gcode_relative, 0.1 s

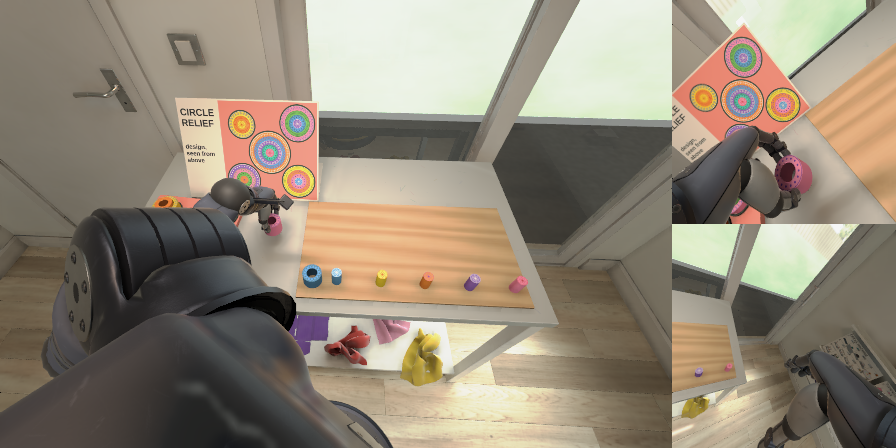R 499 -101 449, 0 0 -100, 100 0 0, 96, tips 15 -12 123, 21 106 124, 4 106 125, -13 107 122, -28 104 102. L 290 542 104, 1 -2 -100, -73 -69 0, 43, tips 15 -17 124, 24 -75 125, 6 -74 125, -10 -43 56, -22 -42 51. Base. Head 49 52. Camera 100 57 711, 40 47 -79, 75 -66 0

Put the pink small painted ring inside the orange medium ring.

T2 G91 G1 X-21.2 Y10.3 Z0.0 A-0.1 B-0.1 C2.7 S27.9
